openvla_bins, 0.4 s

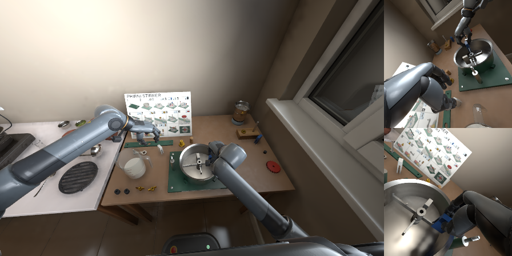R 105 147 666, -4 65 76, -18 -75 64, 10, tips 17 32 123, 25 58 125, 6 58 124, -13 42 57. L -202 64 623, 1 69 72, -87 35 -33, 34, tips 16 -21 124, 26 -72 125, 6 -72 125, -13 -41 66. Base. Head -4 46. Camera 698, 0 -70 -72

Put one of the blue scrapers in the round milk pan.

128 143 143 128 128 128 0 128 128 128 128 128 128 128 128 128 128 128 128 128 128 128 128 128 128 89 128 128 128 128 128 128 128 128 128 128 128 128 128 128 128 128 128
